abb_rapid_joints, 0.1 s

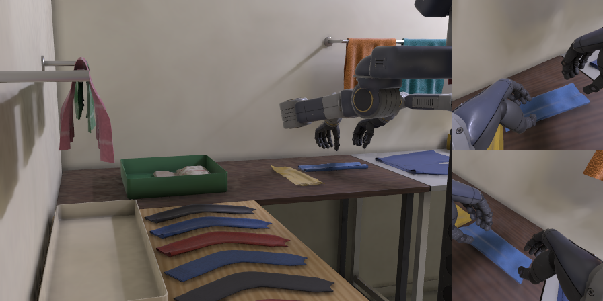R joints 30 81 -88 62 78 -43 27, 686 -103 104, 3 29 -96, 98 19 8, 36, tips 15 21 124, 21 72 125, 4 72 125, -13 73 122, -27 75 110. L joints 20 78 -85 70 47 -55 68, 667 29 103, 11 -27 -96, -99 -8 -9, 30, tips 15 -25 123, 21 -69 124, 4 -71 125, -12 -73 121, -28 -75 109. Torso joints 487. Base. Camera -1136 963 468, 95 -26 -19, -26 -97 0
T_ROB_R: MoveAbsJ [30.0,80.7,-87.5,62.3,77.8,-43.3,27.1], vmax, fine, tool0;
T_ROB_R: g_MoveTo 35.9;
T_ROB_R: Set_thumb [14.9,21.1,124.4];
T_ROB_R: Set_index [21.0,72.0,125.1];
T_ROB_R: Set_middle [3.7,71.8,125.4];
T_ROB_R: Set_ring [-12.6,73.4,122.0];
T_ROB_R: Set_little [-27.3,74.9,109.6];
T_ROB_L: MoveAbsJ [20.5,77.7,-85.1,70.5,46.8,-55.4,68.4], vmax, fine, tool0;
T_ROB_L: g_MoveTo 30.3;
T_ROB_L: Set_thumb [15.2,-25.1,123.4];
T_ROB_L: Set_index [20.8,-69.4,124.5];
T_ROB_L: Set_middle [4.0,-71.4,124.6];
T_ROB_L: Set_ring [-12.3,-73.2,121.3];
T_ROB_L: Set_little [-27.5,-75.1,109.2];
Set_torso [487.0];
Set_base [0.0,0.0,0.0];

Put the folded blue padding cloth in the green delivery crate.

T_ROB_R: MoveAbsJ [28.2,80.1,-89.7,62.1,72.4,-41.1,35.8], vmax, fine, tool0;
T_ROB_R: g_MoveTo 36.3;
T_ROB_R: Set_thumb [14.9,21.0,124.5];
T_ROB_R: Set_index [21.0,72.1,125.2];
T_ROB_R: Set_middle [3.7,72.7,125.0];
T_ROB_R: Set_ring [-12.6,74.0,121.9];
T_ROB_R: Set_little [-27.3,74.7,109.6];
T_ROB_L: MoveAbsJ [21.6,76.3,-85.4,67.8,48.1,-51.4,63.7], vmax, fine, tool0;
T_ROB_L: g_MoveTo 36.1;
T_ROB_L: Set_thumb [15.2,-21.8,124.5];
T_ROB_L: Set_index [20.8,-72.9,125.1];
T_ROB_L: Set_middle [4.0,-72.7,124.7];
T_ROB_L: Set_ring [-12.3,-73.5,121.3];
T_ROB_L: Set_little [-27.7,-75.2,109.1];
Set_base [-0.1,0.0,0.0];
